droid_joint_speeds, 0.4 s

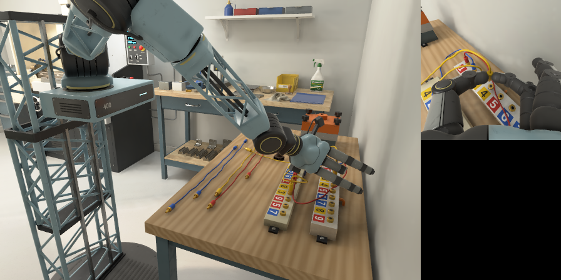R joints 44 71 49 107 135 18 -117, 865 87 986, 68 57 -47, 64 -77 0, 5, tips 0 -17 158, 30 94 176, 0 11 161, -30 95 176. Torso joints 649. Base. Camera 775 -762 1350, -32 88 -35, 94 34 0

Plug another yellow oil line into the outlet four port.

[-0.01, 0.02, -0.01, -0.01, -0.02, 0.01, 0.01, 1.00, 0.000, -0.021, 0.013, 0.000, -0.005, 0.001, 0.000, 0.030, 0.026, 0.000, -0.003, 0.003, 0.000, 0.000, 0.000, 0.000]
